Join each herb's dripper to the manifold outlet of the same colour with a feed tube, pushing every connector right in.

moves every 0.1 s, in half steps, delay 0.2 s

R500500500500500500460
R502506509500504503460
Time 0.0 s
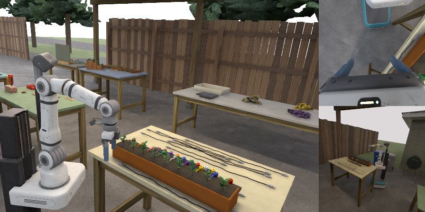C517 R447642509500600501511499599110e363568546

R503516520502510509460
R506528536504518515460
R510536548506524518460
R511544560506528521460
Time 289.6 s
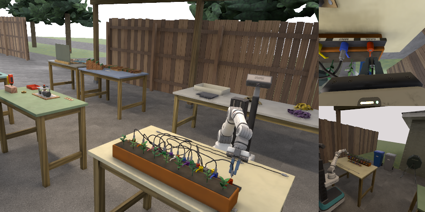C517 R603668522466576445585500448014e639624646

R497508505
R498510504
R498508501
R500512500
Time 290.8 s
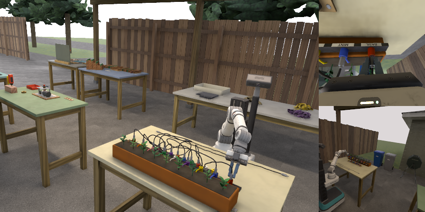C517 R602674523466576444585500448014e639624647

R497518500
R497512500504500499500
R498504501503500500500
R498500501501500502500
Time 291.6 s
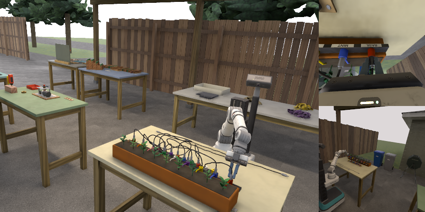C517 R602675523467577445586500448014e639624647

hold
hold
hold
hold
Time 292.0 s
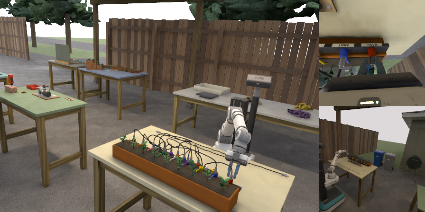C517 R602674523466576445585500448025e639624647

hold
R505480509502506499500
R509458518503512498500
R515430529505518496500
R516420536506524495500
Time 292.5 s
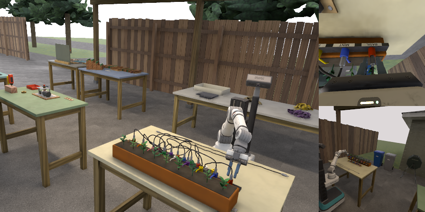C517 R603672524465577446584500446025e639624647

R519410544506528495500
R521408549508530494500
R521422559511532489500
R520448568513532484500
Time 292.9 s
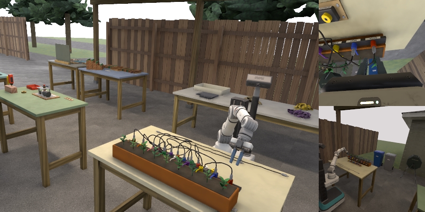C517 R606658530460580454576500434025e642622648

R521474575515532480500
R519490579515530478500
R516506579517528476500
R515518580516528475500
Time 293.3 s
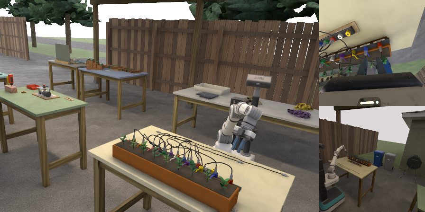C517 R610646545461588472557499418025e644621650

R518524580515528473500
R518526578513528472500
R518528575512526473500
R519530572511526471500
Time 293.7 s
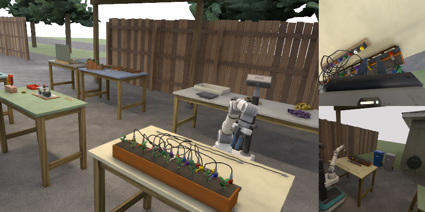C517 R614649561473595487540500409025e643616656

R520532574509526470500
R519534572508528471500
R517534570506528472500
R519532569505528471500
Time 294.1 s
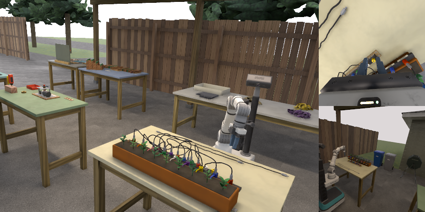C517 R617656575491600498523500403025e642610666

R519532569504526469500
R519532569502526470500
R519530566499526470500
R519530566499526470500
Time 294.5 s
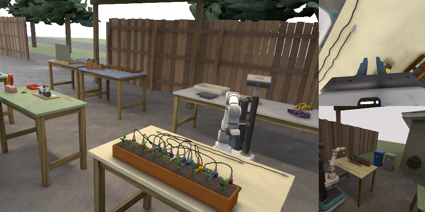C517 R621662589511599500504500400025e641605677

R518530565498526471500
R518532565498526471500
R516530566495528471500
R518530565494528469500
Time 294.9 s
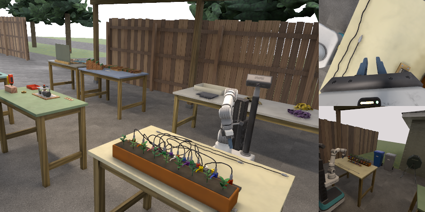C517 R625668602530595495485500401025e641601689

R517528563492526471500
R516530562492526473500
R516530559490526475500
R519530554487526474500
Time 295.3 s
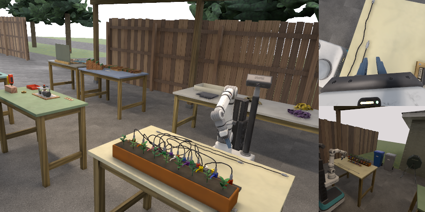C517 R629674615547587483467500406025e644598702

R520534535487526474500
R522536518489524476500
R524538499490520480500
R524536486489518483500
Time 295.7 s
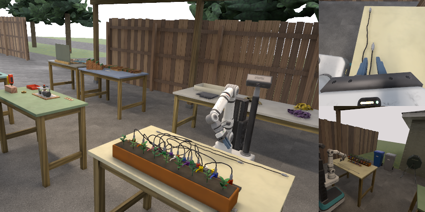C517 R632681624557575467449500414025e649597711

R521532481490516487500
R515524483493512491500
R508512491495506494500
hold
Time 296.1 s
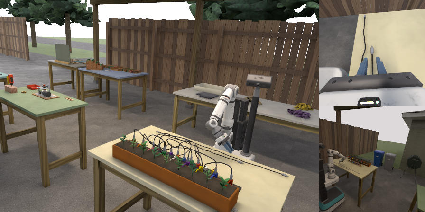C517 R637688622560566454439500421025e648597711

R500500500
hold
hold
R516510488500502500500
R531518475
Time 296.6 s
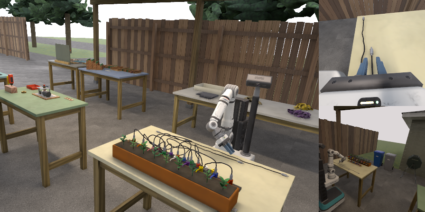C517 R638689621560564452438500422025e648597710

R547528466499502498500
R550530463499504498500
R547534466499504498500
R536532472
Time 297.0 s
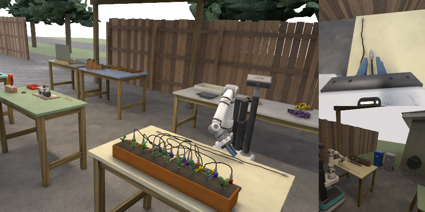C517 R643692617560564452437500422025e647597708

R519530485
R506526495
R500516500
hold
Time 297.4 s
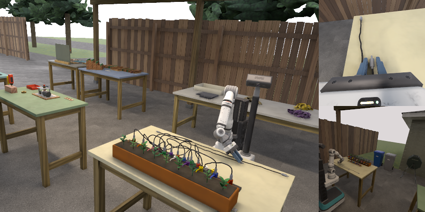C517 R650699612560563451436501423025e645598702

hold
R500500500500502500475
hold
R500498500
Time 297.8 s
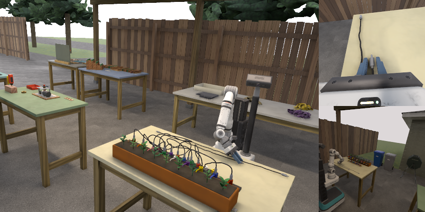C517 R650700612560563450436501423025e644598701

hold
hold
hold
hold
R500500500
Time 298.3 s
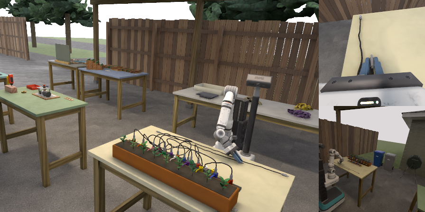C517 R650700612559563450435500424014e645598701

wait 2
R500486500504494505500
R500470503507488509500
R498452504510480515500
R497444505511476517500
R487442500513474520500
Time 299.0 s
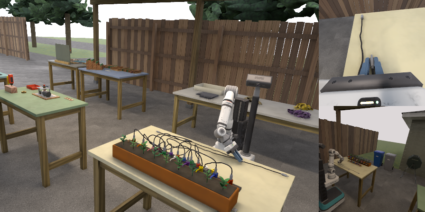C517 R650697612559567455439500421014e645598703

R475444494514472524500
R459450487513470526500
R450454481513470526500
R441458477510472525500
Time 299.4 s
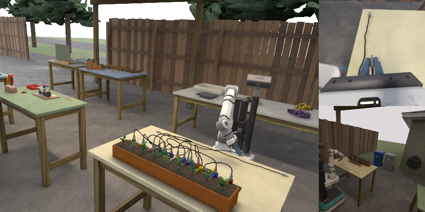C517 R647685612555579472455500410014e647598705

R440460476508472527500
R440460476508472527500
R438460473507470528500
R438460473505470529500
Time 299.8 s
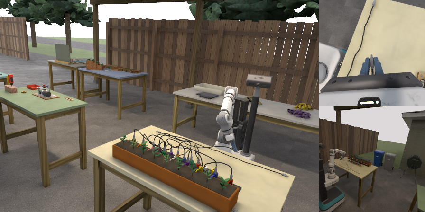C517 R635677607544589488474500403014e644599698

R438460473502470529500
R438460473501472527500
R436458471501472527500
R435458470499470528500
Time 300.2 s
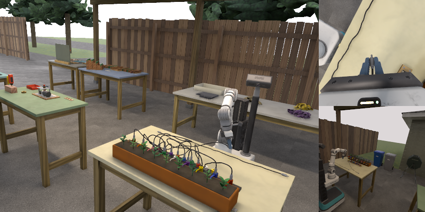C517 R623669602527596498495500400014e641601690

R437460468498470530500
R437460468495470529500
R434462468494470528500
R433466466494472528500
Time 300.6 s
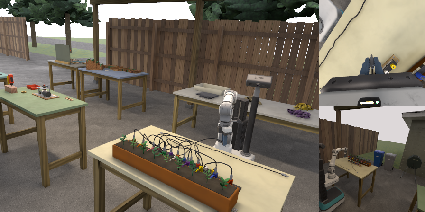C517 R610661596508600501516500401014e639603682

R432472465491472527500
R436480464491470527500
R440492466488470527500
R448508467487470526500
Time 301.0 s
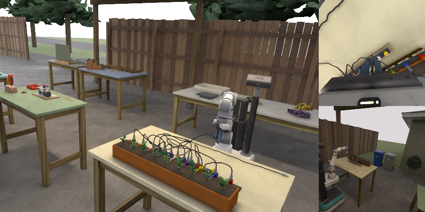C517 R596654589490599496535500406014e637605677

R456524471484470525500
R467540475484470525500
R476554476483472524500
R484564477482472522500
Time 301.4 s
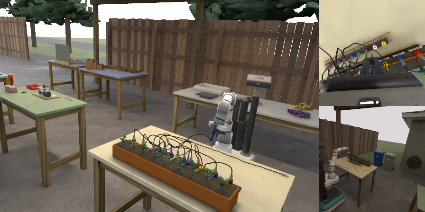C517 R587656583477596486552500415014e636605677

R485568478482470522500
R491566482482472519500
R492562483482474516500
R493554485483478514500
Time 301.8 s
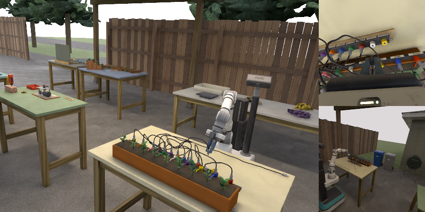C517 R583670578466588466570500429014e638603682

R494544487486482511500
R496534488489486509500
R497526492492488506500
R498514497
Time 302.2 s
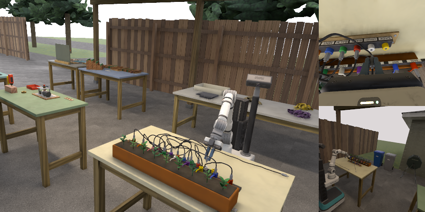C517 R581680575464580452580500439014e638603684

R499504498498498501500
hold
hold
hold
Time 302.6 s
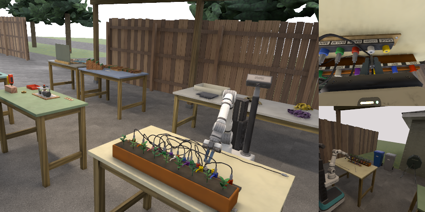C517 R581683574464578449582500443014e637603683

hold
R501500502
R500504503
R500508503
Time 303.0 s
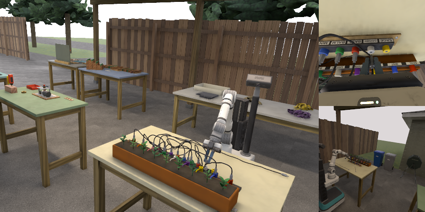C517 R581683574464578449582500443014e637603683

R500512503
R501514502
R500514500
R500516500
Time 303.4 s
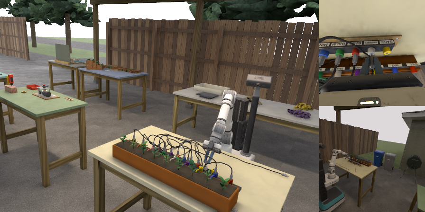C517 R581685574464578449582500443014e637603683

R500520500
R500526500503500498500
R500524500
R499528498505500496500
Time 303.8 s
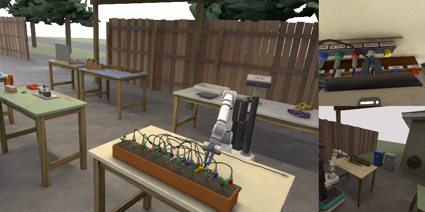C517 R581687574464577448582500443014e637603682

hold
hold
R500512500
R500504500503500500500
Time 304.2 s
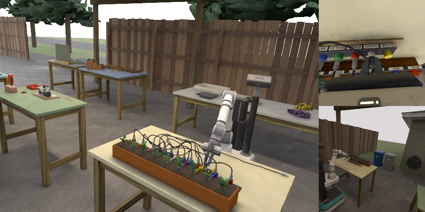C517 R581688574464578448582499443014e636604682

R501500502
R501498502500500500500
R501496502
hold
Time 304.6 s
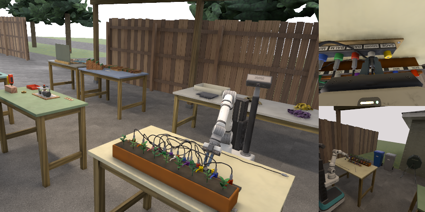C517 R581688574464578449582500443014e637604682

hold
R501496502500500500511
hold
hold
hold
